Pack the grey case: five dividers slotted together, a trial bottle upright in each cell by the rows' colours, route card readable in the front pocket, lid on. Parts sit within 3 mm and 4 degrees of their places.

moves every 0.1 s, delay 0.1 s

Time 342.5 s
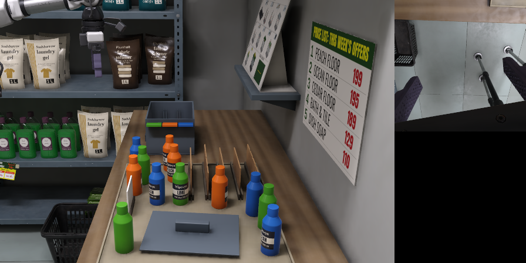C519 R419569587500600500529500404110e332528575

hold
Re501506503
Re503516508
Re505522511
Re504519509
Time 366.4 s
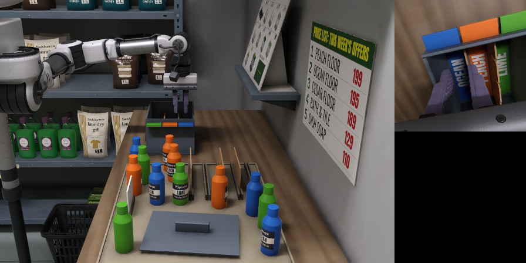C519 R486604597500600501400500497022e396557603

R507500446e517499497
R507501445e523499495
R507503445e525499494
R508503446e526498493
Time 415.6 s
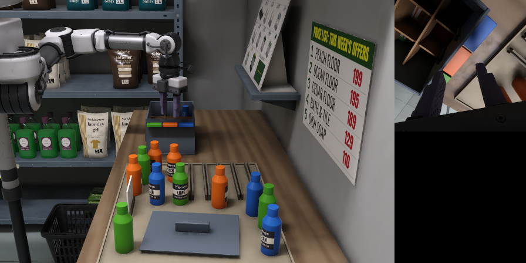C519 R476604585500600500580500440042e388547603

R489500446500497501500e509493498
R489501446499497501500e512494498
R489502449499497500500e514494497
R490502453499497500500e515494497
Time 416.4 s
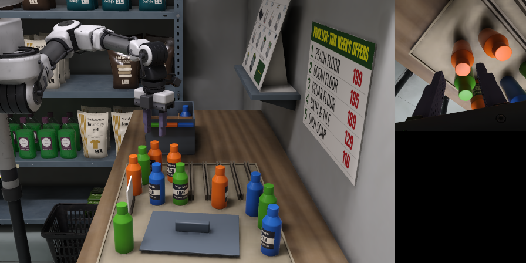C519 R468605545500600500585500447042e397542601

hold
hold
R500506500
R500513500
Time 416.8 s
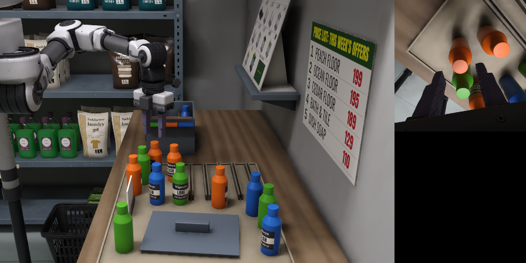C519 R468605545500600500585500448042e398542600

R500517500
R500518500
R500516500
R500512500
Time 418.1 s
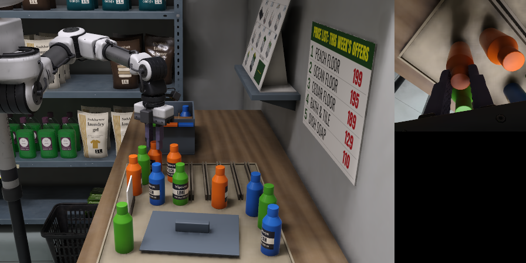C519 R468615545500600500585500448023e399547602

R500495499e500494499
R500488499
R500475500
R500461501
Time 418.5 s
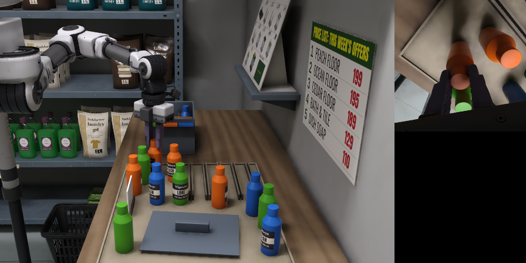C519 R468613544500600499585500448023e399545601

R500452502e494477494
R501448503
R502451512
R503460526500498500500
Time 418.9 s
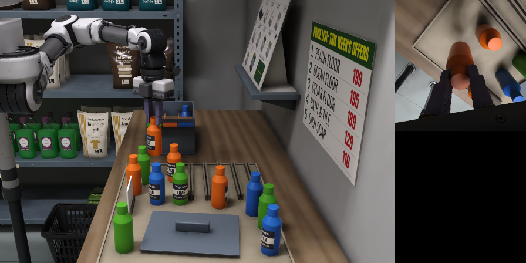C519 R468593545500600499585500448023e396537599

R503472539500497500500
R504484548501497500500e482500501
R505494553501497500500e483503502
R505498554501497500500e487507503
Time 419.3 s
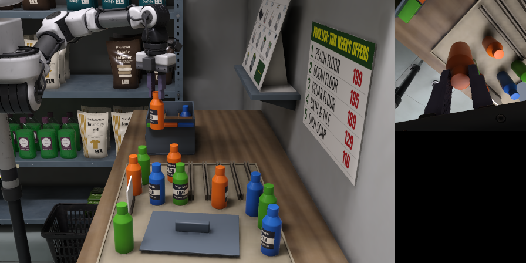C519 R470580561500600499587500450023e389535599

R504500554500497500500e490508503
R504501554500497500500e493506502
R504501554501496500500e496506502
R505501553501496500500e500504501
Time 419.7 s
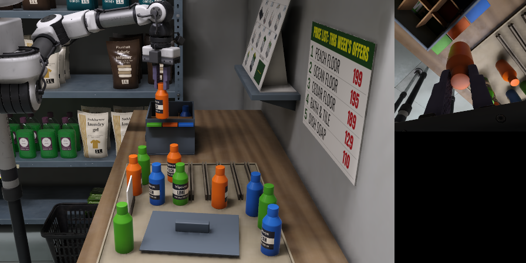C519 R471580584500600499589500454023e384538600

R505500553501497500500e503504501
R505500554501497500500e507504501
R505500554501497500500e510503501
R505501553501497500500e513504501
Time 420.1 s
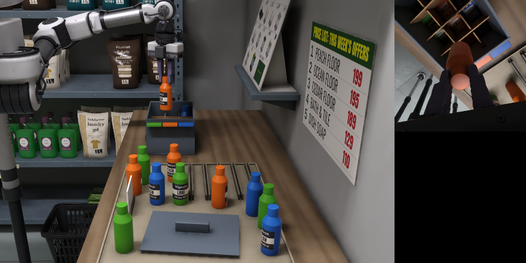C519 R473580608499600499591500459023e385540601

R506501552501497500500e516503500
R506502551501497500500e519503499
R504503542501497500500e519502499
R503503529e515502499
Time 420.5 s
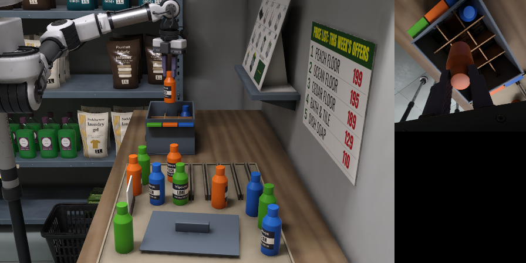C519 R475580631499600500593501463023e393542601

R503502516501499499500e509502500
R502501506e503501500
hold
R500499500
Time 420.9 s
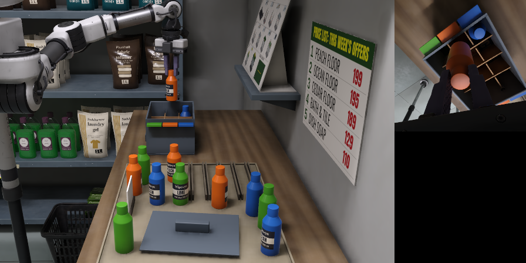C519 R475582639500600500594500466023e396543601

hold
R500505500
R500514500499500501500
R499525500
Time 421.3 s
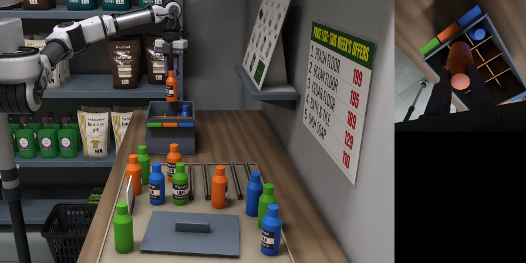C519 R475583639500600500594500466023e396543601

R500536500
R499542500e493520505
R500543499e492518503
R499540500e495518503
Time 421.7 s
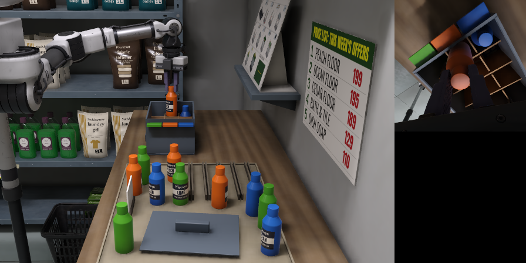C519 R475599639499600500594501465023e395550603

R500536500e496519502
R500528500e496514501
R500520500e499510501
R500512500e499505500
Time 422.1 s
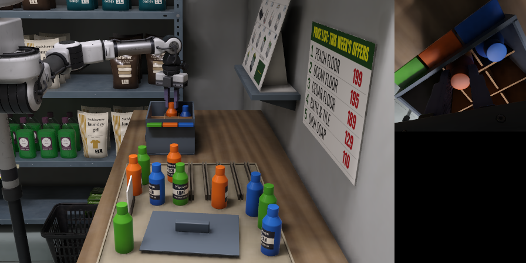C519 R475614639499600500594501465023e393558604

hold
R500500500
hold
hold
R500500500500500500511
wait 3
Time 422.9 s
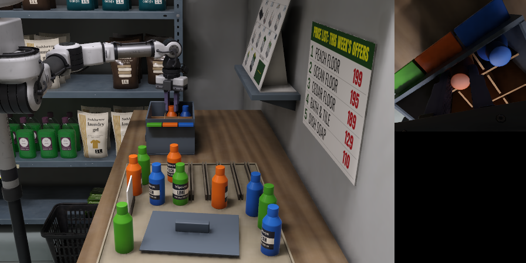C519 R475616639499600500594501465023e393559604

hold
hold
R500496500
R500489500
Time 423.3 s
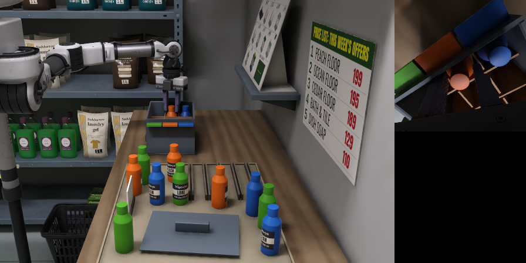C519 R475616639499600500594501465034e393559604

R500482497
R501476491
R501477479500500500508
R503483463e489489499
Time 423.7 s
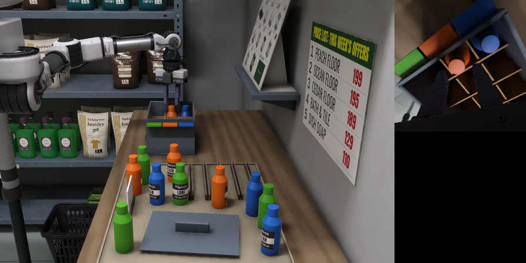C519 R475607637499600500594501466034e393556604

R503490451e488490499
R503495446e493495500
R504499446e496498500
R504500446499501500500e499498500
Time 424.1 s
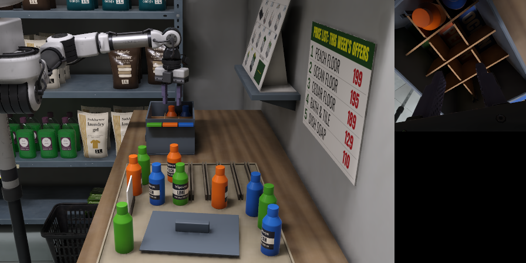C519 R477603616499600500594501465042e389552604

R504501445e504496499
R504501445
R504501445
R504500445500501500500e512497499
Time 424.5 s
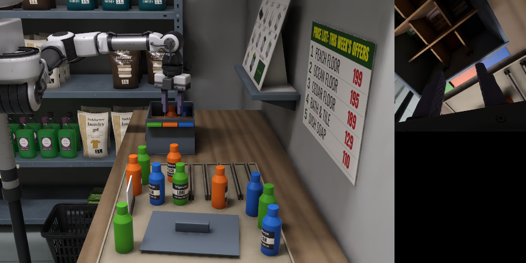C519 R479604592499600500594501465042e390551603

R504500446e516495498
R504500446e519495497
R504501446e523496496
R504501446499501500500e525496495
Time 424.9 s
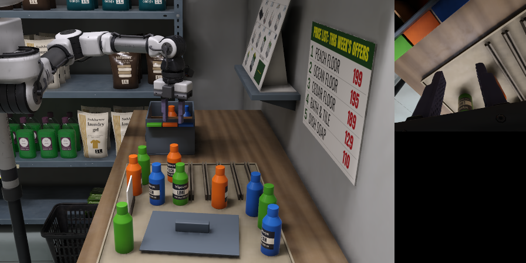C519 R481604568499600501593501464042e397549602

R504501447e528495493
R503501449e529496492
R503502457e526497492
R502503470
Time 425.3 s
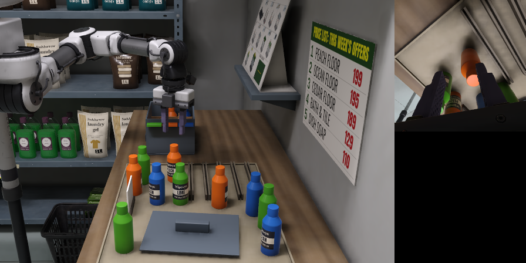C519 R482604545499600500593501463042e409547599

R501502483
R500501493
hold
hold
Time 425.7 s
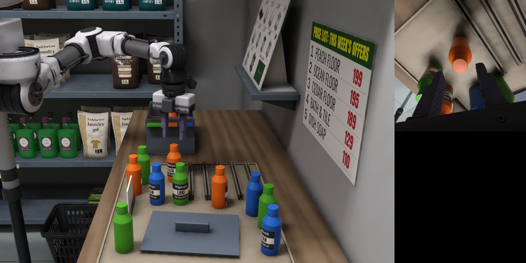C519 R483605539499600500593501463042e415547597

hold
R501506501
R501513501
R500518501500500499500
R499519500
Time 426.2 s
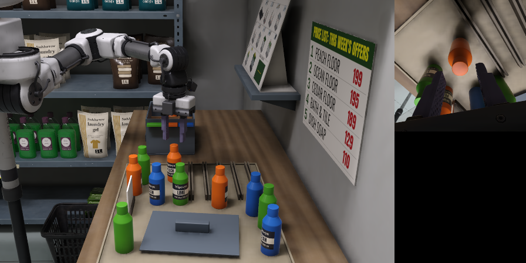C519 R483608539499600500593500463042e415548598

R500516500
R500512500
R500506500
hold
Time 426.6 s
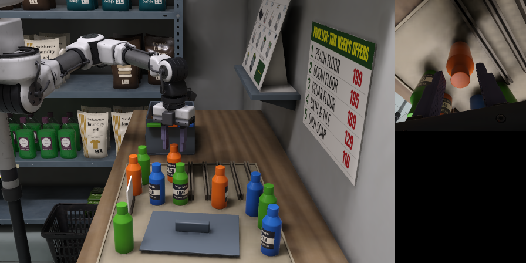C519 R483615539500600500593500463042e415552598

hold
R500500500501500500460
R500500500501500500460
R500500500500501500460
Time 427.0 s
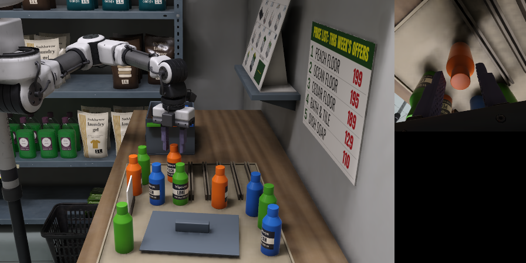C519 R483615539500600500593500463042e415552598

hold
hold
hold
hold
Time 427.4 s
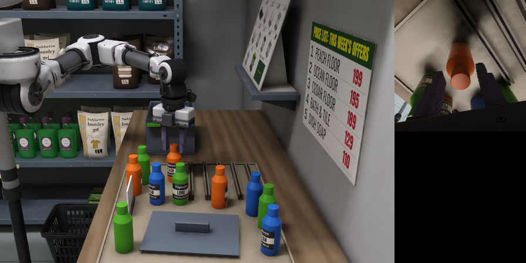C519 R483615539500600500593500462042e415552598

R500500500500500500465
hold
hold
R500495500
R500487500e500490498
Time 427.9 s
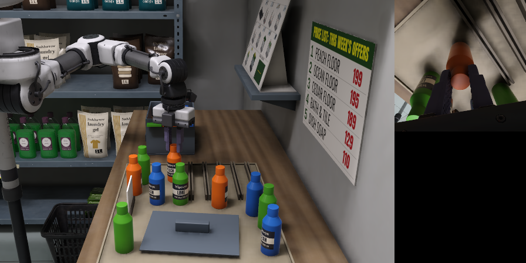C519 R483615539500600500593500462023e415552598

R500474500e498484498
R500459500e497480497
R500450502e496477496
R500446504e495476495
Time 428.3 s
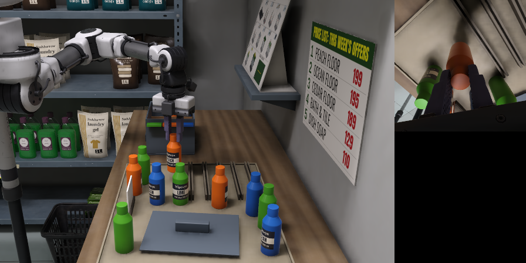C519 R483604539500600500593500462023e414546598

R499451514e489480498
R498461530e481488502
R497474544e477496505
R497487551e473503508
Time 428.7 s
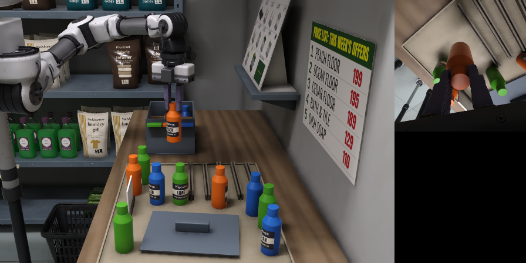C519 R482583546500600500593500462023e409538597

R497495554e475507508
R496499555e477508507
R496499555e480507505
R496500556e483507504
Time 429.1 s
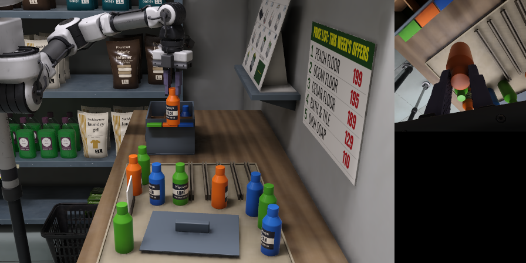C519 R481580569500600500593500462023e398540600

R496500555500501500500e484498501
R496500555e485491499
R495500555e490494499
R496500555501500500500e495499500
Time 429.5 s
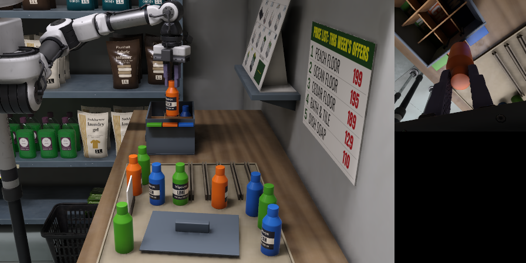C519 R479580593500600499592500461023e391540601

R496501554e500503501
R496501553501501500500e502504501
R497502544
R499503531
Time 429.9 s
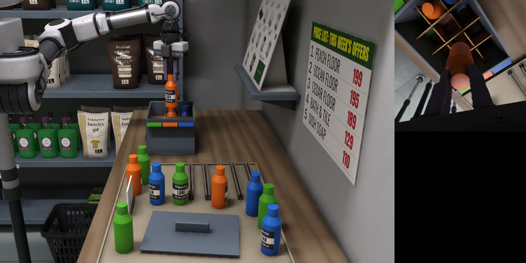C519 R476580617500600500592500461023e390541601

R500503517
hold
hold
R500499500
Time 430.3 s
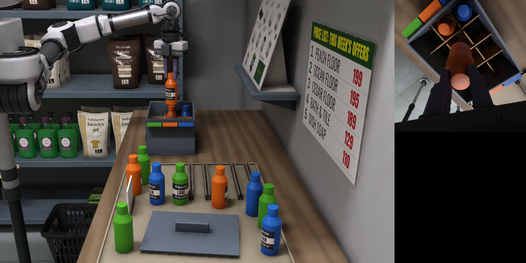C519 R476581626500600500592500461023e392543601

hold
R500503500
R499510499
R499519500
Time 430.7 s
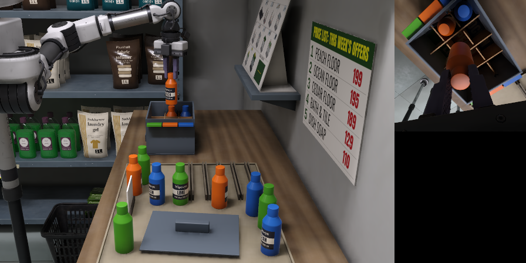C519 R476582626500600500592500461023e391543602

R500528500e496512503
R500534500e495513503
R500536500
R500536500
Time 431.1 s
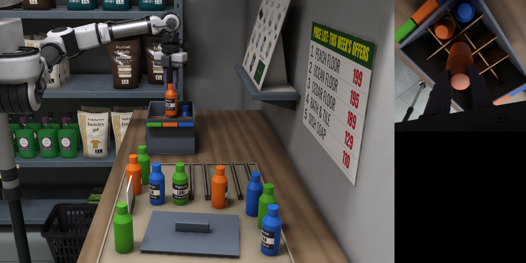C519 R476593626500600500592500461023e390548603

R500535500
R500532500
R499527500e498510501
R499520500
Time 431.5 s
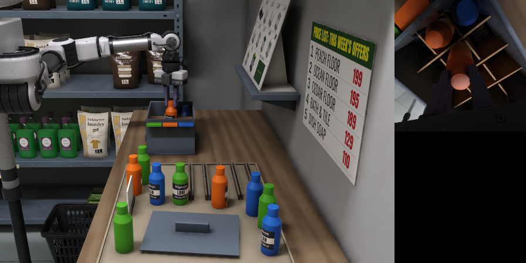C519 R476609626500600500592500461023e389557604

R500514500
R500509499
R500504500
hold
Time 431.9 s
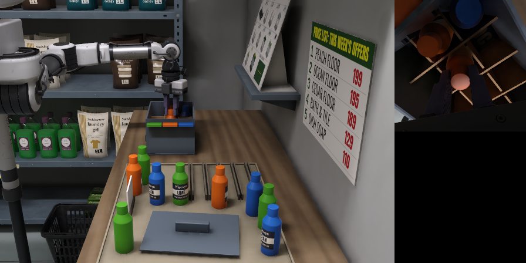C519 R476616626500600500592500461023e388559604

hold
hold
R500500499500500500511
hold
R500500500
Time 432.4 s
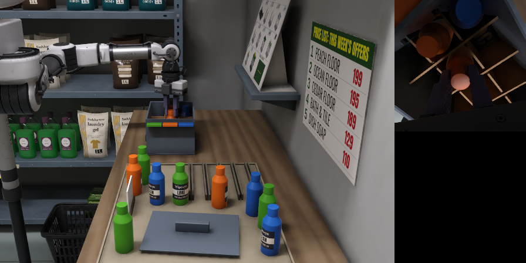C519 R476616626500600500592500461023e388560604

hold
hold
hold
R500496500
R500489500
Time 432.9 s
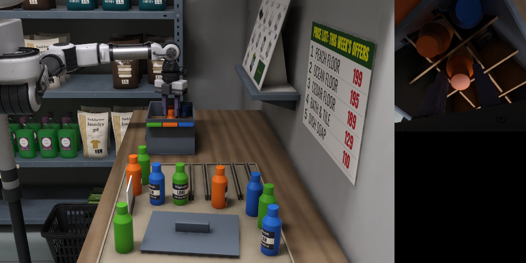C519 R476616626500600500592500461034e388560604

R499480495500500500508
R498473486500499500500
R495474473500498500500e493484499
R493482458500498500500e489487499
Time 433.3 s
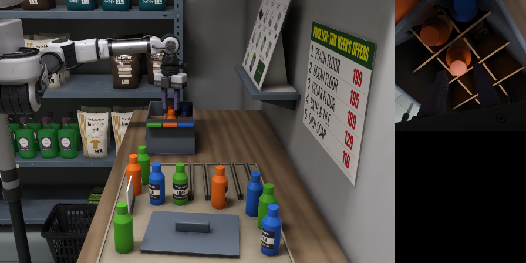C519 R475608623500600500592500461035e387556604

R491490449500497500500e487491499
R490497446499496501500e489495499
R490499445499497500500e492496499
R490500445499497500500e495496499
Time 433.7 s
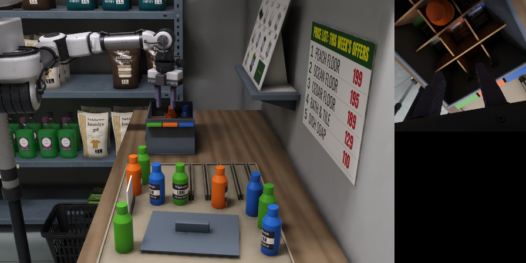C519 R472603603500600501594500465042e382552603

R490500444499497500500e499495499
R491501444499497500500
R491501445499497500500
R490500445499496500500e510494499
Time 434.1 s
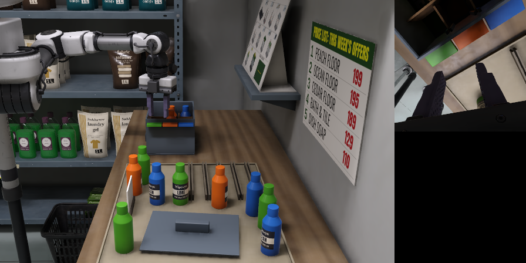C519 R468603579500600500595500469042e381550603

R490500444500496500500e516491498
R491501444500497500500e520491498
R491502446499497501500e525492497
R491502448499497501500e528491496
